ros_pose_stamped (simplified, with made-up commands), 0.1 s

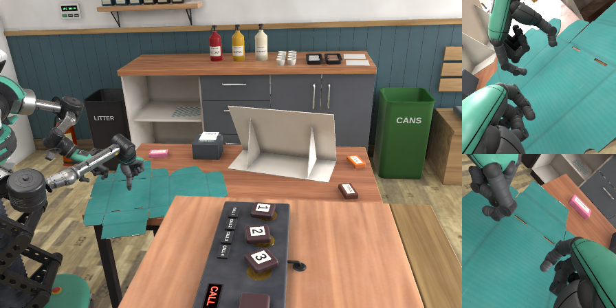R 518 -43 69, 0 -2 -100, 4 100 -2, 42, tips 15 8 118, 15 86 120, 6 44 74, -10 40 66, -22 39 60. L 382 24 56, 14 -1 -99, -98 17 -14, 29, tips 16 -17 107, 16 -77 108, 6 -44 74, -10 -40 66, -22 -39 59. Base. Camera 719 -1450 814, 11 90 -43, 99 -15 -5
right_pose: {position: {x: 0.5180, y: -0.0426, z: 0.0686}, orientation: {x: -0.020, y: -1.000, z: 0.009, w: 0.001}}
right_gripper: {position: 0.0422}
right_thumb: {thumb_x: 0.0150, thumb_y: 0.0076, thumb_z: 0.1183}
right_index: {index_x: 0.0151, index_y: 0.0861, index_z: 0.1196}
right_middle: {middle_x: 0.0060, middle_y: 0.0435, middle_z: 0.0741}
right_ring: {ring_x: -0.0098, ring_y: 0.0400, ring_z: 0.0663}
right_little: {little_x: -0.0216, little_y: 0.0395, little_z: 0.0597}
left_pose: {position: {x: 0.3824, y: 0.0242, z: 0.0564}, orientation: {x: -0.644, y: 0.762, z: -0.049, w: 0.049}}
left_gripper: {position: 0.0288}
left_thumb: {thumb_x: 0.0159, thumb_y: -0.0166, thumb_z: 0.1067}
left_index: {index_x: 0.0160, index_y: -0.0772, index_z: 0.1076}
left_middle: {middle_x: 0.0060, middle_y: -0.0436, middle_z: 0.0741}
left_ring: {ring_x: -0.0098, ring_y: -0.0402, ring_z: 0.0660}
left_little: {little_x: -0.0216, little_y: -0.0389, little_z: 0.0594}
base: {forward: 0.0000, left: 0.0000, turn_left: 0.000}

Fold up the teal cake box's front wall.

right_pose: {position: {x: 0.5179, y: -0.0410, z: 0.0687}, orientation: {x: -0.020, y: -1.000, z: 0.010, w: 0.000}}
right_gripper: {position: 0.0423}
right_thumb: {thumb_x: 0.0142, thumb_y: 0.0076, thumb_z: 0.1190}
right_index: {index_x: 0.0152, index_y: 0.0868, index_z: 0.1197}
right_middle: {middle_x: 0.0060, middle_y: 0.0433, middle_z: 0.0748}
right_ring: {ring_x: -0.0099, ring_y: 0.0408, ring_z: 0.0664}
right_little: {little_x: -0.0213, little_y: 0.0397, little_z: 0.0599}
left_pose: {position: {x: 0.3824, y: 0.0259, z: 0.0563}, orientation: {x: -0.644, y: 0.762, z: -0.050, w: 0.048}}
left_gripper: {position: 0.0286}
left_thumb: {thumb_x: 0.0157, thumb_y: -0.0169, thumb_z: 0.1065}
left_index: {index_x: 0.0159, index_y: -0.0772, index_z: 0.1075}
left_middle: {middle_x: 0.0060, middle_y: -0.0437, middle_z: 0.0742}
left_ring: {ring_x: -0.0099, ring_y: -0.0403, ring_z: 0.0661}
left_little: {little_x: -0.0214, little_y: -0.0389, little_z: 0.0595}
base: {forward: -0.0001, left: -0.0006, turn_left: 0.001}
